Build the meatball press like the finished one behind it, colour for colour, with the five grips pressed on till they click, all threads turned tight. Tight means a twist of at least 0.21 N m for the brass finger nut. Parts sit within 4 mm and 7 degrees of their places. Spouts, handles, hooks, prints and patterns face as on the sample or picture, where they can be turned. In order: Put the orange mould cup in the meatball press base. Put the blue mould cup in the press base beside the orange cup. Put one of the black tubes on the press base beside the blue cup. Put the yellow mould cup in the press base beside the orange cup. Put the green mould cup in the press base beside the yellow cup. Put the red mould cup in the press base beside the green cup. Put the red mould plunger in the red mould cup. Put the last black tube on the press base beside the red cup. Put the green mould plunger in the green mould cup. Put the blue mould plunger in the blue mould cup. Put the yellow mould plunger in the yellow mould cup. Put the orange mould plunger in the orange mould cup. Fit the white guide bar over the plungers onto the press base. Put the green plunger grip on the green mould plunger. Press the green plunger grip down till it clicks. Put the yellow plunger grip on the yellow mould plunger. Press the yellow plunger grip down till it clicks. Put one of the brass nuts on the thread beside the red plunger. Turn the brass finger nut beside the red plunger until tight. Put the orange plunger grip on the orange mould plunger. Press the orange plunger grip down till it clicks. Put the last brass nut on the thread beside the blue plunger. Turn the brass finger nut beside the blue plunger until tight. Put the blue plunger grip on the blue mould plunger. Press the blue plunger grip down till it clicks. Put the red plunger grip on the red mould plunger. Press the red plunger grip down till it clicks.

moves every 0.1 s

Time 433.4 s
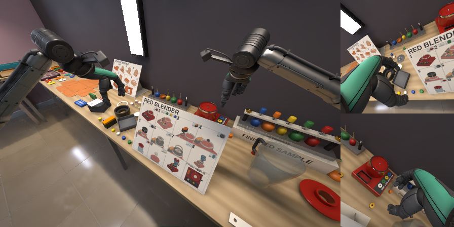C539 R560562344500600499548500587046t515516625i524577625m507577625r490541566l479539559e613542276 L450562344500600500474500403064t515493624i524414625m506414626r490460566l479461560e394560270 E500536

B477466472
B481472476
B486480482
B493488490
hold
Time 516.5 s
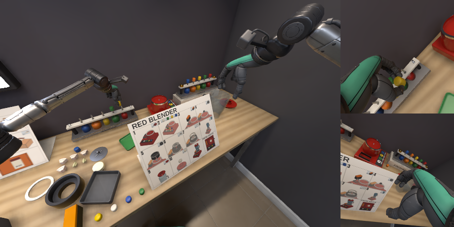C539 R561551344500600500474500597063t515507625i524585625m506585625r490540566l478539559e622539266 L429595385500600501523501403017t515470624i524438625m506438625r490457556l478459551e404552281 E500536

L441502502500482500500e491495493
L444509502501483500500e494498495
L448514501501485500500
L458514501500488500500
L470512500500491500500
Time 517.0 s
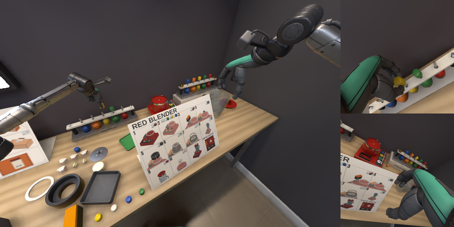C539 R561552344500600500474500597063t515507625i524585625m506585625r490540566l478539559e622539266 L401600386500600501549501413017t515470624i523438625m506438625r490457556l478459551e402552279 E500536

L486506501
L495502500
hold
hold
hold
hold
